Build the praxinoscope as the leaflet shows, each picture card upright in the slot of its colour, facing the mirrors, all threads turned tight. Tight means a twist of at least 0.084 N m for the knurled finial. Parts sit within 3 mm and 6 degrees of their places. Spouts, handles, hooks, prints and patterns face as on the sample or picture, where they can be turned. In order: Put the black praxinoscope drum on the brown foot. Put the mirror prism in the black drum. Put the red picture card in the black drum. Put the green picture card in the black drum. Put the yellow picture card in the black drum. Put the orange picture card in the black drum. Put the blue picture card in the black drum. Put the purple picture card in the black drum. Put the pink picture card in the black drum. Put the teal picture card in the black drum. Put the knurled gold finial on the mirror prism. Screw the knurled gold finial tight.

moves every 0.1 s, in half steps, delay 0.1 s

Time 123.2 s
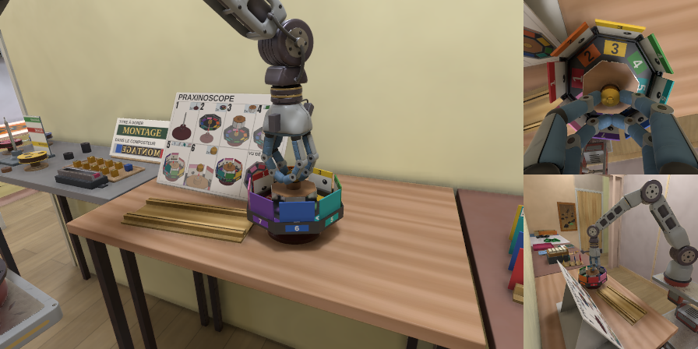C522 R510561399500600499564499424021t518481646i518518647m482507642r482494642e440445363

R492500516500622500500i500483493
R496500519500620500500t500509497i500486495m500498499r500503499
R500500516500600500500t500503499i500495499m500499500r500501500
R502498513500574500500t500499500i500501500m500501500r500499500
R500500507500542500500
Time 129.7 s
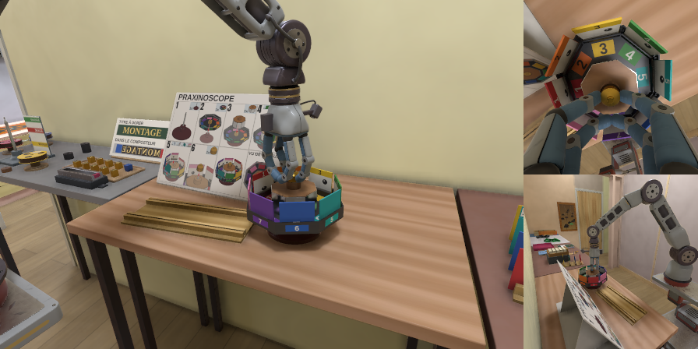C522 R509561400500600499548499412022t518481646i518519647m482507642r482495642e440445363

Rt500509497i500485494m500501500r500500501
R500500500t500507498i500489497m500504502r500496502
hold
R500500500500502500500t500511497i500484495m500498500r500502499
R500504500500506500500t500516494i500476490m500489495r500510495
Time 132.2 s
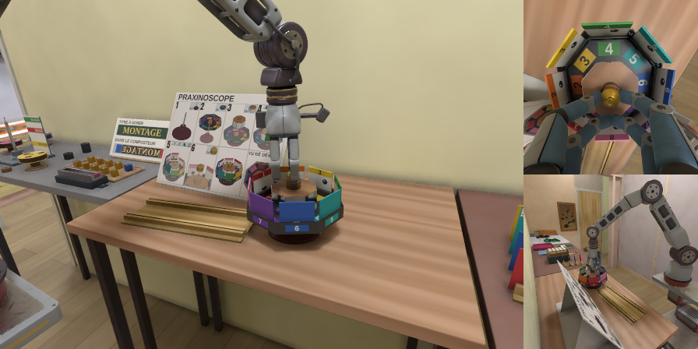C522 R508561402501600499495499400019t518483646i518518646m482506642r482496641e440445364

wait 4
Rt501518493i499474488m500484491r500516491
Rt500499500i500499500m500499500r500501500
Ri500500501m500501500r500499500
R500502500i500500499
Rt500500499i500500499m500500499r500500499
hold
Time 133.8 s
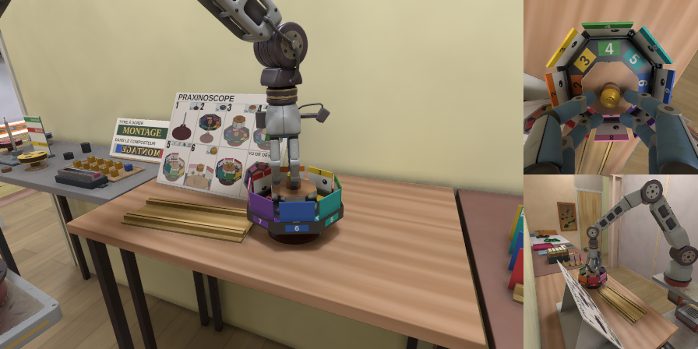C522 R508561402501600499496499400038t518472646i518527646m482523645r482478645e440445364

Rt500501501m500502501
hold
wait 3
R500490500t500497500i500503500m500504500r500496501
R500476500t500493500i500506500m500507500r500493501
R497450498501500498500t500490500i500509500m500510500r500490500
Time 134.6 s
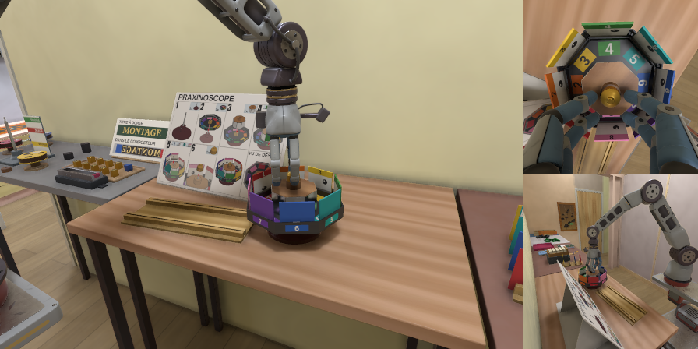C522 R508560402501600499496499400040t518472647i518528647m482527647r482472647e439445364

R493428496502500497500t500491500i500509500m500509500r500491500
R484412488505500491500
R472410481507500488500
R458410473509500482500
R453416469510498480500m500501500
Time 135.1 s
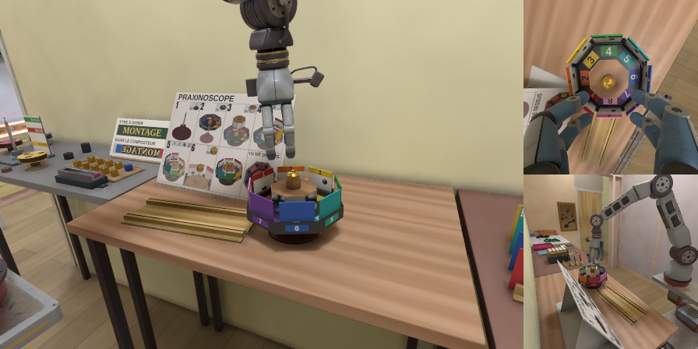C522 R505543400507600503496503400059t518462647i518537647m482537647r482463647e428436357

R451434466511498478500
R452460467512500479500
R456486471511500481500
R463502476509500485500
R477508484504500489500
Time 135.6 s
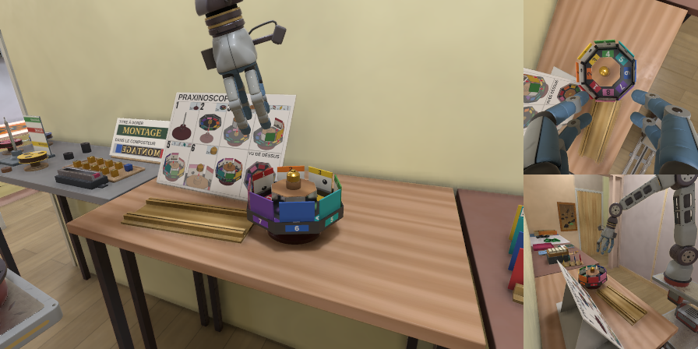C522 R493529391526595514499515401060t518462647i518538646m482538647r482463647e401425342

R489506491
R497504498501500498500
hold
hold
hold
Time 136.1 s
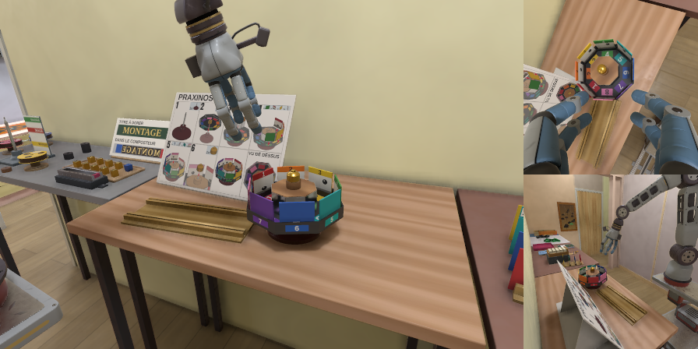C522 R491530390530594516499517401060t518462647i518538646m482538647r482463647e399425341

hold
hold
hold
hold
hold
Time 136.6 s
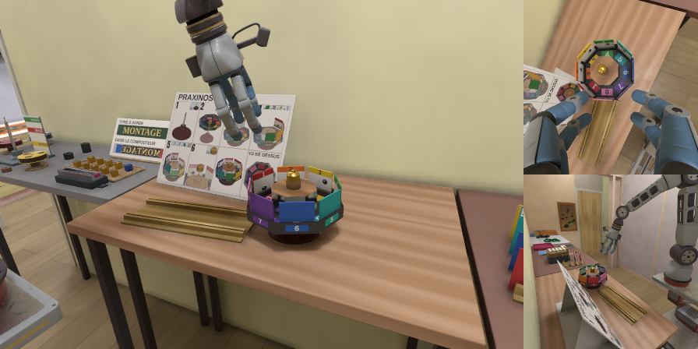C522 R491530390530594516499516401060t518462647i518538646m482538647r482463647e399425341

hold
hold
hold
hold
hold
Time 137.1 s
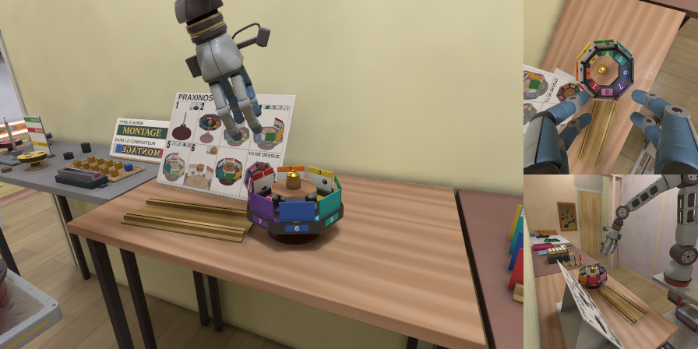C522 R491530390530594516499516401060t518462647i518538647m482538647r482463647e399425341

done
